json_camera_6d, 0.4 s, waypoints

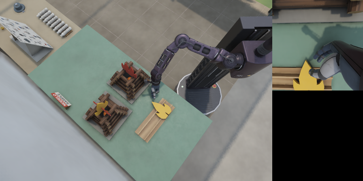R 136 51 1223, 8 99 10, -4 -10 99, 26, tips 13 20 104, 20 59 106, 5 59 105, -8 34 55, -18 33 50. Base. Camera 1225, 0 -31 -95
{"arm": {"position": [0.136, 0.051, 1.223], "rotation": [-0.996, 0.080, -0.028, -0.036, -0.100, 0.994], "gripper": 0.026, "thumb": [0.013, 0.020, 0.104], "index": [0.020, 0.059, 0.106], "middle": [0.005, 0.059, 0.105], "ring": [-0.008, 0.034, 0.055], "little": [-0.018, 0.033, 0.050]}, "base": [0.000, 0.000, 0.000]}

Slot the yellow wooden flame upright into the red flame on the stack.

{"arm": {"position": [0.138, 0.085, 1.228], "rotation": [-0.996, 0.081, -0.029, -0.037, -0.099, 0.994], "gripper": 0.026, "thumb": [0.013, 0.020, 0.104], "index": [0.020, 0.059, 0.106], "middle": [0.005, 0.059, 0.105], "ring": [-0.008, 0.034, 0.055], "little": [-0.018, 0.033, 0.050]}, "base": [0.000, 0.000, 0.000]}
